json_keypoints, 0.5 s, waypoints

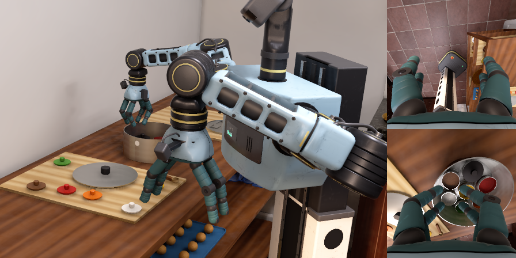R 149 -732 902, 0 -1 -100, -94 -33 0, 29, tips 19 -23 131, 19 22 131, -19 22 131, -19 -22 131. L 401 347 1108, -1 0 -100, 63 -78 0, 112, tips 19 66 131, 19 -66 131, -19 -66 131, -19 66 131. Base. Camera 765 1210 1536, -38 -87 -30, -92 38 6
{"right": {"points": [149.3, -731.4, 1022.0, 172.1, -723.8, 902.0, 126.3, -740.1, 902.1], "thumb": [18.5, -22.7, 130.6], "index": [18.6, 22.2, 130.7], "middle": [-18.6, 21.9, 130.7], "ring": [-18.6, -21.8, 130.8]}, "left": {"points": [402.1, 347.1, 1227.5, 442.6, 295.8, 1107.3, 360.1, 398.5, 1107.8], "thumb": [18.6, 66.1, 131.0], "index": [18.6, -66.1, 131.1], "middle": [-18.6, -66.1, 131.1], "ring": [-18.6, 66.1, 131.0]}, "base": [0.0, 0.0, 0.000]}

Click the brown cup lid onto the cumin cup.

{"right": {"points": [324.7, -614.1, 1002.3, 340.5, -595.7, 882.2, 307.7, -632.0, 882.3], "thumb": [18.5, -23.2, 130.6], "index": [18.6, 22.5, 130.8], "middle": [-18.6, 22.2, 130.8], "ring": [-18.6, -23.3, 131.3]}, "left": {"points": [402.7, 347.4, 1227.2, 443.1, 296.0, 1107.0, 360.6, 398.7, 1107.5]}}
